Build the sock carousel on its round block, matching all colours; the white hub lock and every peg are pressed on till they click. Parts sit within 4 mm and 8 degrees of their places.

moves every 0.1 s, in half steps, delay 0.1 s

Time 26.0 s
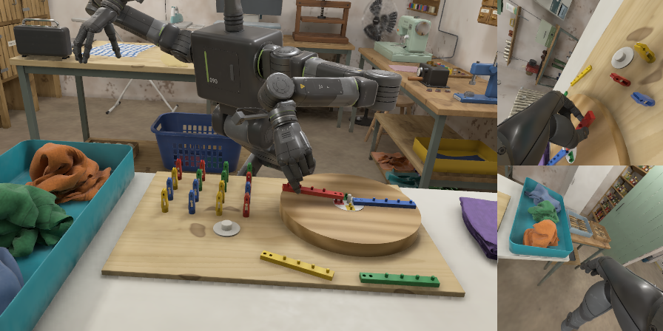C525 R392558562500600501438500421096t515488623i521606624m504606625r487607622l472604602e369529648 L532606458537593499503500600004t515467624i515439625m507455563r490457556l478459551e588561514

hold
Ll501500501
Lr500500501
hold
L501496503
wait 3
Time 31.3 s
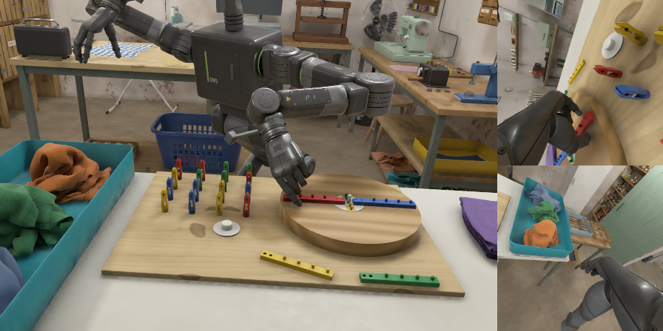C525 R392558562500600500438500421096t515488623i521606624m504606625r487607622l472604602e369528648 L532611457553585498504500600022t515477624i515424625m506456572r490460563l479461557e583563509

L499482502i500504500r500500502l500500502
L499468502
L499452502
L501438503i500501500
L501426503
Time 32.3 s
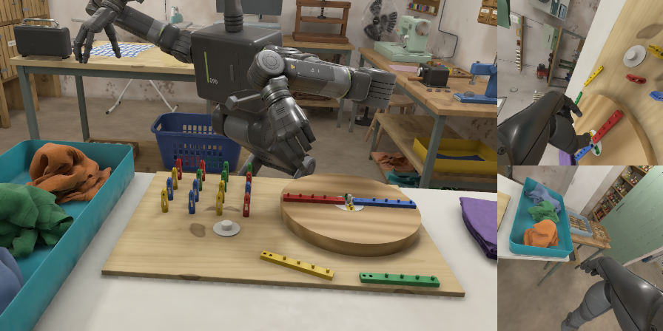C525 R392558562500600501438500421096t515488623i521606624m504606625r487607622l472604602e369529648 L532587457553585498505500600020t515478624i515428625m506456574r490459566l479461559e581558508

L501486503
L501492503
hold
hold
hold
B498503500
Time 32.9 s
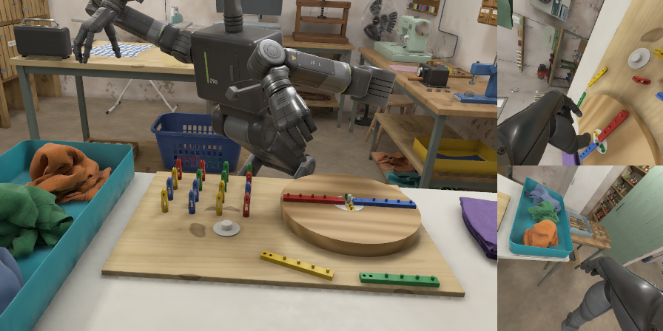C525 R392558562500600500438500421096t515488623i521606624m504606625r487607622l472604602e369529648 L532584457553585498505500600020t515478624i515428625m506456574r490459566l479461559e581558508

B492511500
B484523500
B476534499
R515494500499500502500 B470543499
B466548500
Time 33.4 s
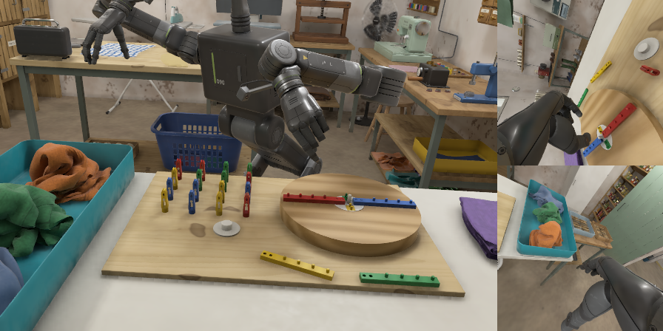C525 R405558561500600500438500421096t515488623i521606624m504606625r487607622l472604602e385529647 L545584457553585498505500600020t515478624i515428625m506456574r490459566l479461559e598558508

B466549500
B468545499
R493500501 B472539499
B479529500
B487518500
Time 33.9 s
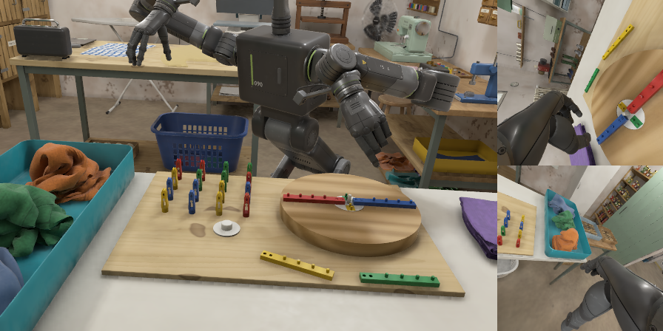C525 R434557560500600500438500421096t515488623i521606624m504606625r487607622l472604602e409529646 L573585455552585498505500600020t515478624i515428625m506456574r490459566l479461559e621558506

hold
hold
hold
hold
hold
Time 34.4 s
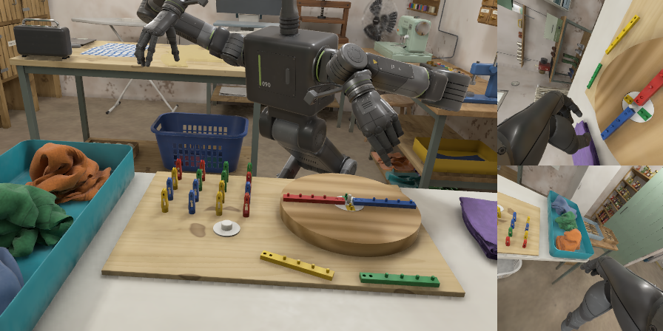C525 R437558560500600500438500422096t515488623i521606624m504606625r487607622l472604602e415529646 L577584455553585497505500600020t515478624i515428625m506456574r490459566l479461559e626558505

hold
hold
hold
hold
Lt500502500i500498501m500500502
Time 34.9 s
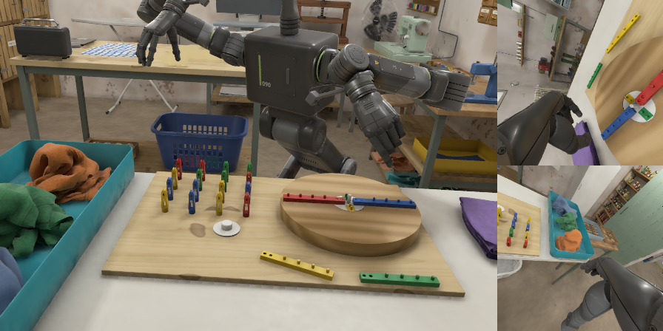C525 R438558560500600500438500422096t515488623i521606624m504606625r487607622l472604602e415529646 L578584455552585498505500600020t515478624i515428625m506456574r490459566l479461559e627558506

Lt500510502i501488502m499500514
Lt500523501i504477501m498484537
Lt501528500i505473499m498453548
Lt501525497i506479497m499440536
Li506488497m502457514
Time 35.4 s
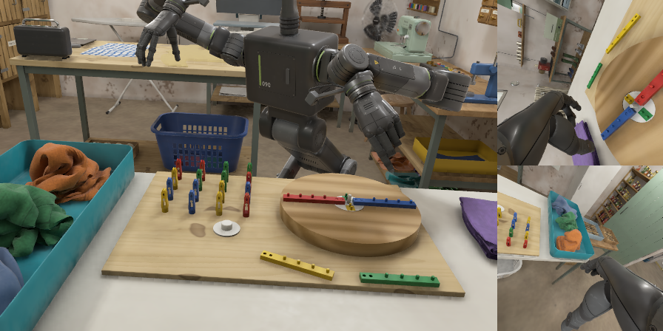C525 R438558560500600500438500422096t515488623i521606624m504606625r487607622l472604602e415529646 L578584455552585498505500600071t515502625i519402626m504430619r490459566l479461559e627558506

Li504496499m502476501
hold
hold
hold
L493492497t500490501i500506501m500506500
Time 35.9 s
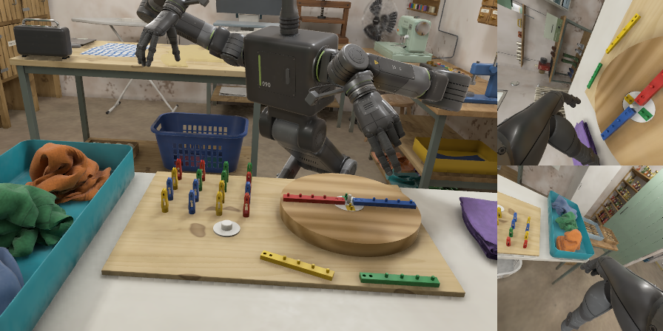C525 R438558560500600500438500422096t515488623i521606624m504606625r487607622l472604602e415529646 L578584455552585498505500600096t515512623i524395624m506394625r490459566l479461559e627558506

L481490488t500485501i500512501m500512500
L465500475500502504500t500484501i500512501m500512500
L451514465499506508500t499487500i500511500m500512500
L440526456501510513500t499487500i500511500m500512500
L430534448501514520500t500486500i500510500m500512500
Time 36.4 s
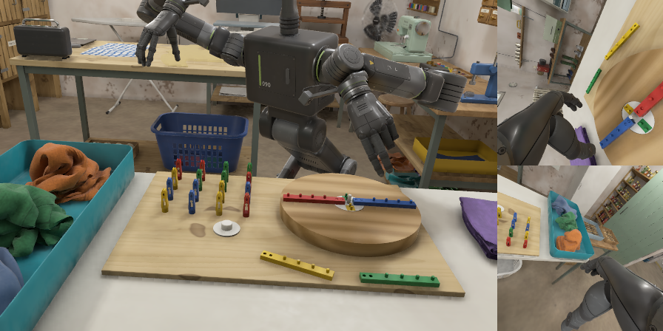C525 R438558560500600500438500422096t515488623i521606624m504606625r487607622l472604602e415529646 L572585450550586497506500600072t515495624i524408626m506407625r490459566l479461559e622558502

L419540439502516527500t500493500i500510500m500512500
L412544434502520531500t500496500i500510500m500510500
L409544431504522532500t500498500i500504500m500505500e457510478
L410544429504522532500i500505500m500504500e454510479
L410544429506522533500t500501500i500502500m501500500
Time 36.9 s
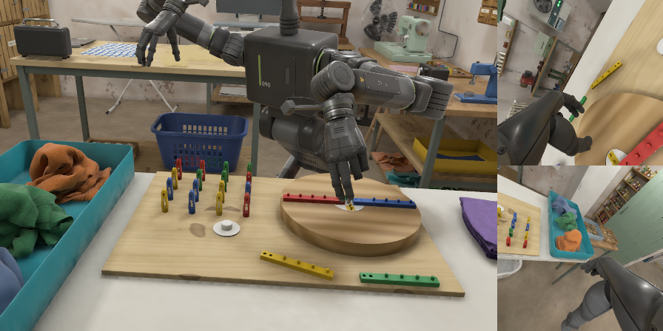C525 R438558560500600500438500422096t515488623i521606624m504606625r487607622l472604602e415529646 L551595435531595495520499598045t515483624i524423626m506424625r490459566l479461559e612561497

L409546431506520533500t500496499i500505499m500503499l500499500
L413544432507518531500t500499500i500501500m500501500
L421538438507516526500t500495500i500502500m500502500
L433534447503514519500t500500501i500499500m500500501
L444528458501508513500
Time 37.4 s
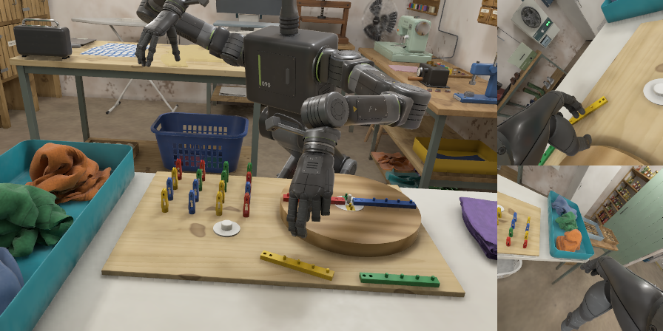C525 R438558560500600500438500422096t515488623i521606624m504606625r487607622l472604602e415529646 L529607418506600499536499593039t515481624i524427626m506426625r490459566l479461559e596565492

L458524470500504506500t500501500m500499500
L473520481499502504500i500499500
L489512491
L496504499
hold
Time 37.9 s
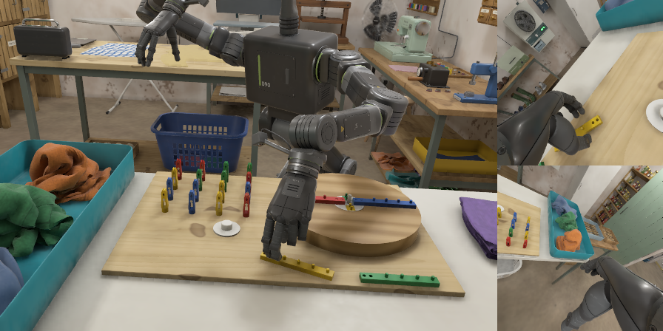C525 R438558560500600500438500422096t515488623i521606624m504606625r487607622l472604602e415529646 L519613411500600500540500592039t515480624i524426625m506425625r490459566l479461559e584569490

hold
hold
L500516500t500495500i500505500m500505500
L500532500
L502534501t500495500i500505500m500505500
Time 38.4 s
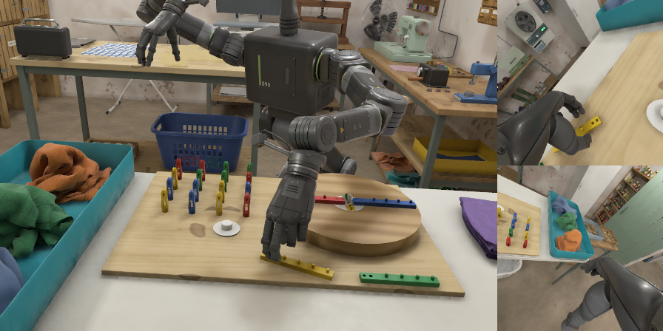C525 R438558560500600500438500422096t515488623i521606624m504606625r487607622l472604602e415529646 L519614411500600500540500592038t515480624i524426625m506426625r490459566l479461559e584569490

L501518503t500496500i500505500m500505500
Lt500496500i500505500m500505500
Lt500496500i500505500m500505500
Lt500495500i500505500m500505500
Lt500495500i500505500m500505500
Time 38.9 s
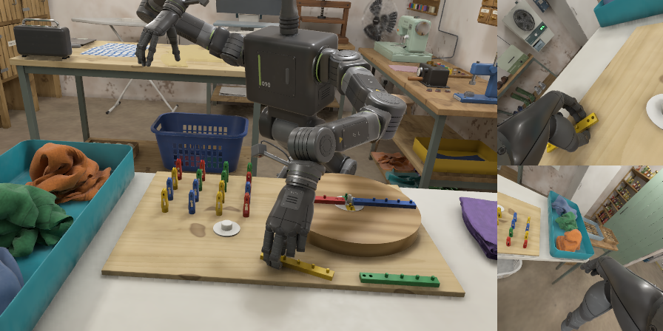C525 R438558560500600500438500422096t515488623i521606624m504606625r487607622l472604602e415529646 L519619411500600500540500592023t515473625i524435625m506435625r490459566l479461559e584571490

Lt500495500i500505500m500505500
Lt500494500i500505500m500505500
Lt500498500i500505500m500505500
Lt500494498i500502499m500502499
L501488503t501488496i499504498m500504497r500500498l500500499e499488497
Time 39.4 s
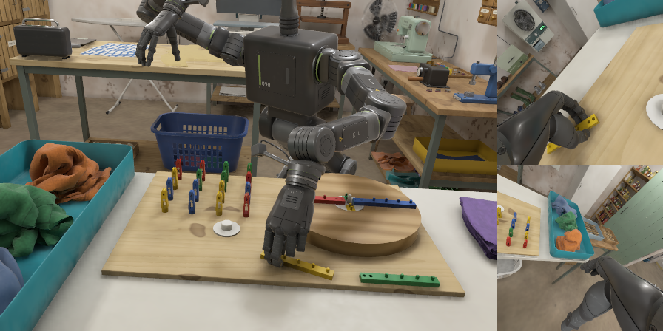C525 R438558560500600500438500422096t515488623i521606624m504606625r487607622l472604602e415529646 L519619411500600500540500592015t515471625i524441626m506441626r490459566l479461559e584571490

L503472503t502481494i498506497m500506496r500500497l501500497
L514454512500506500500t502481494i498508497m500508496
L529450525500516500500r500500497
L548454541500532500500i499509497r500500497l500500498
L561466551500546500500l500500498
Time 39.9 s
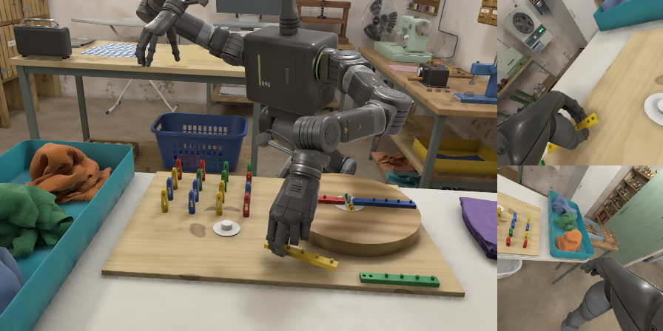C525 R438558560500600500438500422096t515488623i521606624m504606625r487607622l472604602e415529646 L523611414500600500546500589013t515469624i523441625m507440625r491460562l479461556e592567491

L569476558500558500500r499500497l500500498
L569480558502562501500l500499498
L569482558502562501500r500499497l500499498
L567482557502562501500
L569482558500564500500r500499498l500499498
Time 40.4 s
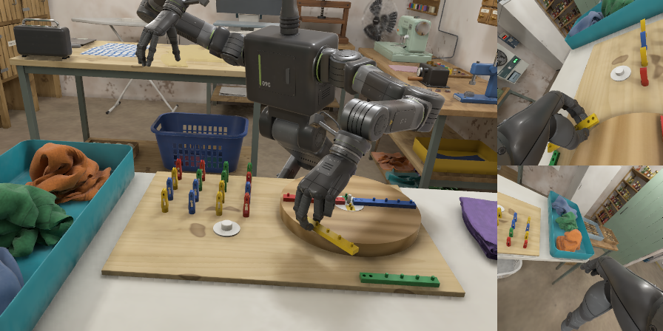C525 R438558560500600500438500422096t515488623i521606624m504606625r487607622l472604602e415529646 L539606427500600500582500558013t515469624i524441625m507440625r490459558l478460553e613567497

L569482560502564501500
L569482558502562501500
L567484559502560501500r500499499l500499499
L563490553500548500500
L554500548501534498500
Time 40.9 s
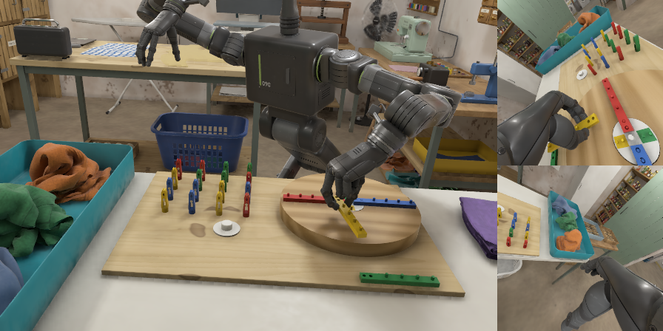C525 R438558560500600500438500422096t515488623i521606624m504606625r487607622l472604602e415529646 L556603440500600499599500510013t515469624i524441625m507440625r490458556l478458551e624566504

L539512533503518499500
L520522519
L505518509502502501500
hold
hold
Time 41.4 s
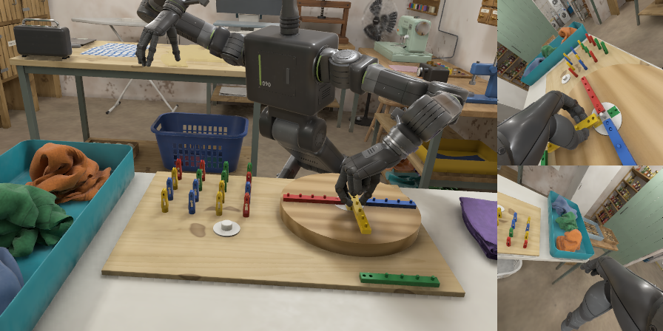C525 R438558560500600500438500422096t515488623i521606624m504606625r487607622l472604602e415529646 L563606446500600500600500499013t515469624i524441625m507440625r490458556l478458551e627566506

hold
L499500502496498500500
L497504503492496503500
L499504504
L499504504
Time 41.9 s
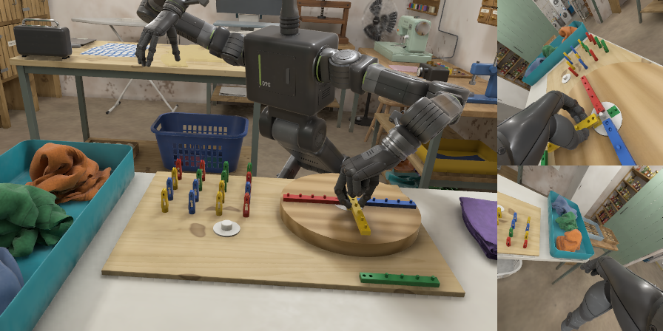C525 R438558560500600500438500422096t515488623i521606624m504606625r487607622l472604602e415529646 L562607446499600497600501500013t515469624i524441625m507440625r490458556l478458551e628566507

L499504502
L499508502
L499510502
L499510502
L499508502
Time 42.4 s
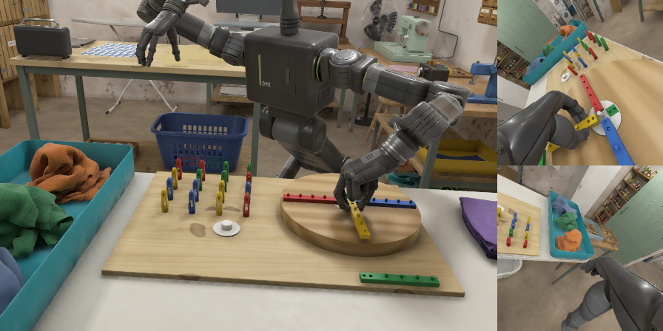C525 R438558560500600500438500422096t515488623i521606624m504606625r487607622l472604602e415529646 L562610445498600497600502500013t515469624i524441625m507440625r490458556l478458551e629566508

L499504504
hold
hold
L501498503
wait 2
Lt502491498i499504499m499505498
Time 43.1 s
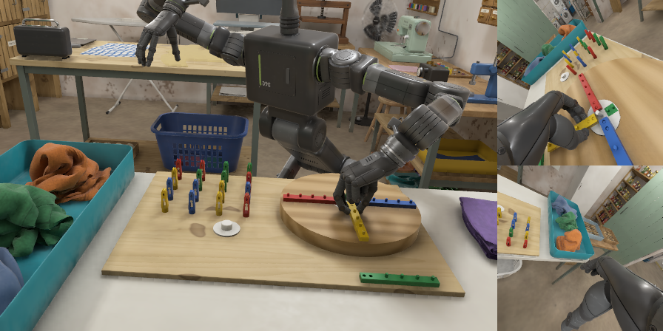C525 R438558560500600500438500422096t515488623i521606624m504606625r487607622l472604602e415529646 L562611446498600497600502500013t515468624i524441625m507440625r490458556l478458551e629566508

L499496502t500501500i500501500m500501500
L499494502i500499500m500499500
L499492502t500502500i500498500m500498500
L499480502t500501500i500497500m500497500
L500468500500498500500t500502500i500497500m500497500
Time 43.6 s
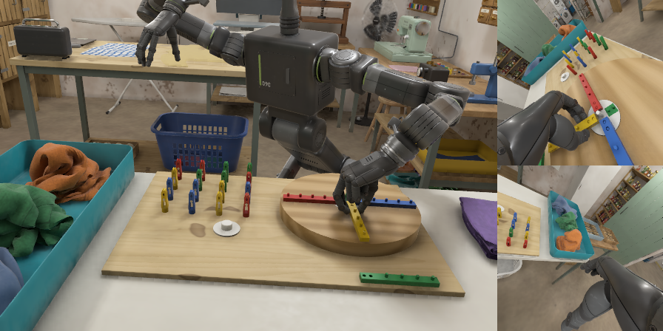C525 R438558560500600500438500422096t515488623i521606624m504606625r487607622l472604602e415529646 L562610446498600497600502500017t515471625i524439626m507438625r490458556l478458551e629566508

L501464481500490500500t500507500i500491500m500491500r500500503l501502502e492488493
L503470460500480500500t500510500i500488500m500489500r500501504l500501503e484492487
L503480445500462500500t500508500r500502508l501502506
L502492441500448500500l500501503
L504500441500440500500
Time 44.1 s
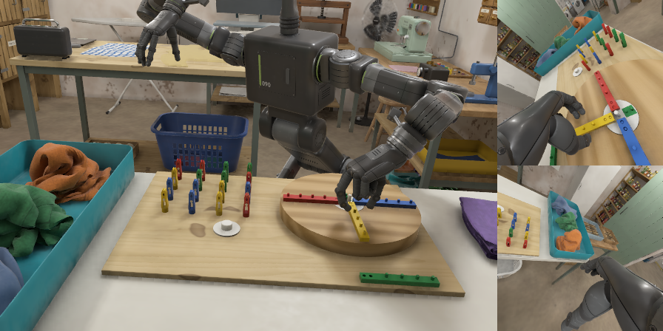C525 R438558559500600500438500422096t515488623i521606624m504606625r487607622l472604602e415529646 L563604436499600498597502523039t515480625i524426626m507426626r490460563l479460556e626565505

L504500443500438500500m499499500r500500502l501501503
L503500445500438500500r500500502l501501503
L502498447500438500500
L503498445500438500500l500500502
L503500445500438500500
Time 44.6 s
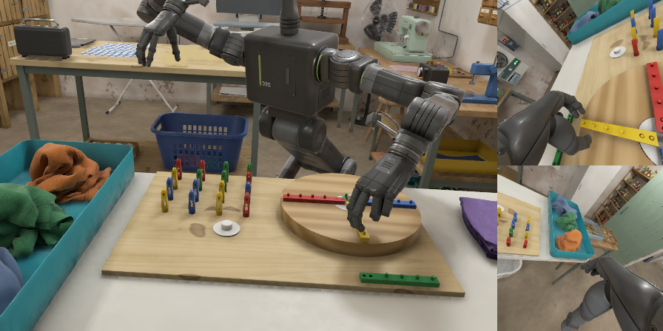C525 R438558560500600500438500422096t515488623i521606624m504606625r487607622l472604602e415529646 L563605423500600499576501564040t515481625i524426626m506426626r490460566l479461559e624565504

L503500445500438500500
L503500445500438500500
L503500445500438500500e456496476
L504506448500438500500e450494473
L504514448498444499500
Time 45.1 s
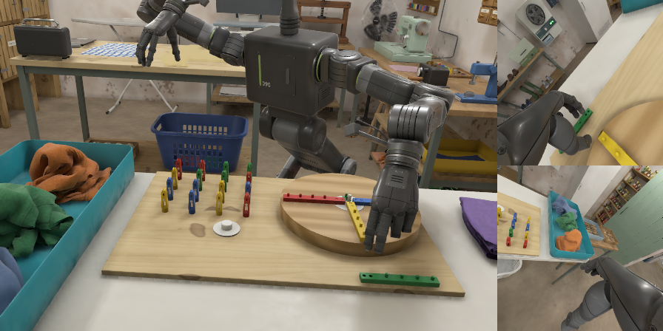C525 R438558560500600500438500422096t515488623i521606624m504606625r487607622l472604602e415529646 L564606409500600500534500594040t515481625i524426626m506426626r490460566l479461560e615566499

L502524451498450499500
L502530464499466497500
L501530481501482498500
L502520494
L502506501498498499500
